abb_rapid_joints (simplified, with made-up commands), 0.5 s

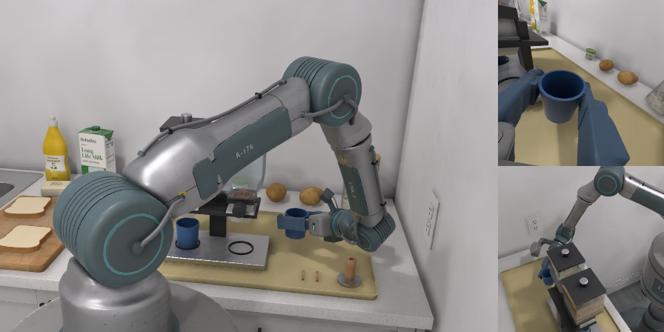R joints 69 64 90 88 71 30, 470 -490 90, 92 23 -31, 22 -97 -5, 59. Torso joints 332. Camera -601 24 670, 89 -30 -35, -31 -95 3
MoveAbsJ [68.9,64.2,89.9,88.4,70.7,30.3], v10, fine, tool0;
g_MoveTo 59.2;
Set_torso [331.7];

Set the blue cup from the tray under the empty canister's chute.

MoveAbsJ [67.5,66.2,87.8,69.5,79.6,28.9], v200, fine, tool0;
g_MoveTo 49.4;
